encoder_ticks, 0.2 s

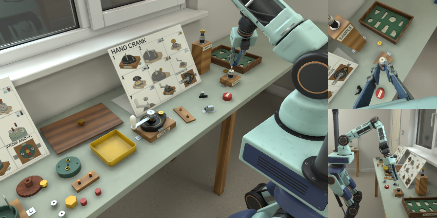R joints -5 58 -58 105 89 40 115, 516 -362 877, 34 -26 -90, -59 -81 1, 19. Torso joints 365. Camera -155 601 1418, 64 -50 -58, -64 -77 -3
1986,2706,1386,3248,3066,2499,3357,19,365

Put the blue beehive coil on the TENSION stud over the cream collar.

1999,2721,1396,3226,3075,2494,3359,16,365
